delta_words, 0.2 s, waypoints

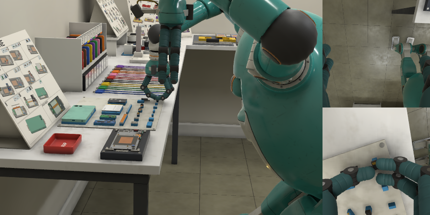R -5 478 1863, 0 100 1, 94 0 -35, 0, tips 0 -10 129, 12 8 131, -12 7 130. L 24 213 1088, 0 100 0, 9 0 100, 126, tips 0 75 145, 12 -74 147, -12 -74 147. Base. Camera 1251, 1 26 96, 100 -2 0

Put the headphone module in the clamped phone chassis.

R right 0 close 1t500502499i500497499m500499500 L right 0 B500500500
